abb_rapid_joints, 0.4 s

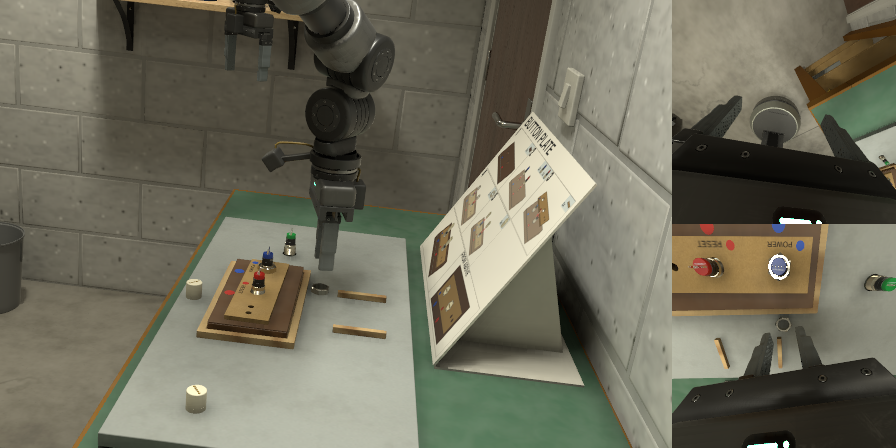R joints 63 71 -99 90 -55 -8 -41, 388 -549 74, 0 0 -100, 53 85 0, 32. L joints 63 -14 5 30 -73 -101 83, 651 54 220, 0 0 -100, 0 -100 0, 110. Torso joints 944. Base. Camera -313 -1330 498, 64 69 -34, 76 -64 11
T_ROB_R: MoveAbsJ [63.1,70.5,-99.3,89.8,-55.0,-8.3,-40.9], vmax, fine, tool0;
T_ROB_R: g_MoveTo 32.3;
T_ROB_L: MoveAbsJ [63.2,-13.7,5.2,29.8,-73.3,-101.3,83.0], vmax, fine, tool0;
T_ROB_L: g_MoveTo 110.0;
Set_torso [943.9];
Set_base [0.0,0.0,0.0];

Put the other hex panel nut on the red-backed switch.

T_ROB_R: MoveAbsJ [59.2,67.6,-100.1,85.4,-50.6,-8.5,-42.3], vmax, fine, tool0;
T_ROB_L: MoveAbsJ [63.2,-13.8,5.3,29.8,-73.4,-101.4,83.1], vmax, fine, tool0;
Set_base [-0.1,0.0,0.0];
